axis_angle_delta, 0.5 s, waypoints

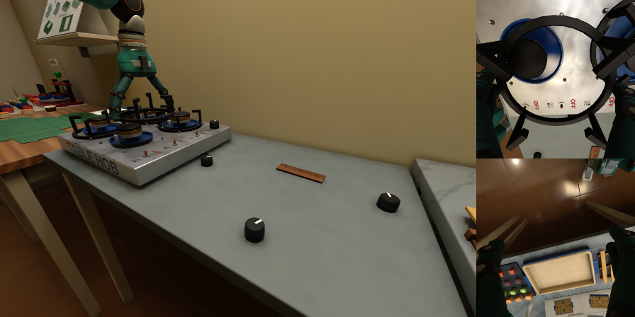R 237 -434 274, 0 0 -100, 0 100 0, 126, tips 0 -75 146, 12 74 147, -12 74 147. L 360 611 132, -3 1 -100, 99 10 -3, 126, tips 0 80 143, 12 -78 144, -12 -78 144. Base. Head 45 26. Camera 173 66 241, 63 64 -44, 71 -71 0

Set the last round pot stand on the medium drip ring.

right position: 0.0 -0.1 0.0; rotation: 0.85 -0.48 -0.22 0.1
left position: 0.0 -0.1 0.1; thumb: 0.0 -1.8 0.6; index: 0.0 1.4 0.5; middle: 0.0 1.4 0.5
base: -1.3 -0.3 3.1
head: -0.1 0.0
